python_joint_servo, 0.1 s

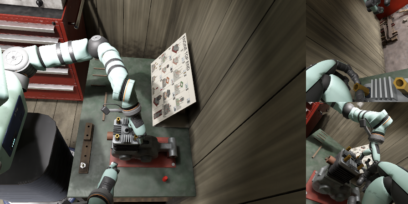R joints 70 80 -28 112 138 -78 5, 476 -185 1081, 7 20 -98, 36 91 21, 14, tips 14 20 91, 14 58 92, 6 36 62. L joints 101 42 -59 91 106 -81 43, 557 -32 1046, 3 -3 -100, -61 80 -4, 2, tips 15 -28 90, 18 -49 92, 6 -37 55. Torso joints 178. Base. Camera 512 -331 1797, 12 51 -85, 99 -2 13
right.servo_j([1.225, 1.404, -0.482, 1.957, 2.415, -1.368, 0.089])
right.gripper.move(0.014)
right.move_thumb(0.014, 0.020, 0.091)
right.move_index(0.014, 0.058, 0.092)
right.move_middle(0.006, 0.036, 0.062)
left.servo_j([1.765, 0.733, -1.021, 1.587, 1.846, -1.406, 0.750])
left.gripper.move(0.002)
left.move_thumb(0.015, -0.028, 0.090)
left.move_index(0.018, -0.049, 0.092)
left.move_middle(0.006, -0.037, 0.055)
torso.move(0.178)
base.move(0.000, 0.000, 0.000)

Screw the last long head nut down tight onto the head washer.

right.servo_j([1.227, 1.403, -0.483, 1.959, 2.413, -1.368, 0.092])
left.servo_j([1.696, 0.646, -0.884, 1.365, 2.182, -1.530, 0.101])
left.gripper.move(0.000)
left.move_thumb(0.016, -0.035, 0.086)
left.move_index(0.018, -0.039, 0.086)
left.move_middle(0.006, -0.037, 0.053)
